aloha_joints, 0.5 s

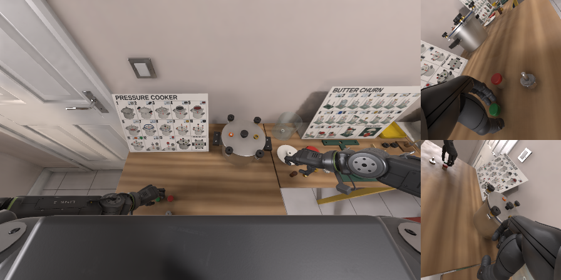R joints 51 103 -87 132 95 -25 -34, 310 -316 173, 0 0 -100, 63 77 0, 18, tips 14 18 90, 14 61 91, 5 37 62, -8 34 55, -18 33 50. L joints 48 78 -121 126 -29 -23 76, 225 232 17, 0 0 -100, -65 76 0, 32, tips 13 -17 105, 20 -61 106, 5 -62 105, -8 -34 56, -17 -33 50. Torso joints 871. Base. Head 0 58. Camera 120 0 677, 53 0 -85, 0 -100 0
[0.836, 1.360, -2.118, 2.207, -0.514, -0.400, 1.328, 0.39, 0.013, -0.017, 0.105, 0.020, -0.061, 0.106, 0.005, -0.062, 0.105, -0.008, -0.034, 0.056, -0.017, -0.033, 0.050, 0.899, 1.793, -1.520, 2.303, 1.651, -0.437, -0.598, 0.22, 0.014, 0.018, 0.090, 0.014, 0.061, 0.091, 0.005, 0.037, 0.062, -0.008, 0.034, 0.055, -0.018, 0.033, 0.050, 0.871, 0.000, 0.000, 0.000, -0.001, 1.012]

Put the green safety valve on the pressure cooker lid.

[0.837, 1.360, -2.119, 2.208, -0.512, -0.401, 1.326, 0.00, 0.013, -0.026, 0.105, 0.020, -0.051, 0.106, 0.006, -0.050, 0.105, -0.008, -0.034, 0.056, -0.017, -0.033, 0.050, 0.899, 1.792, -1.520, 2.303, 1.652, -0.437, -0.598, 0.23, 0.014, 0.018, 0.091, 0.014, 0.061, 0.091, 0.005, 0.036, 0.062, -0.008, 0.034, 0.055, -0.018, 0.033, 0.050, 0.871, 0.000, 0.000, 0.000, -0.001, 1.012]
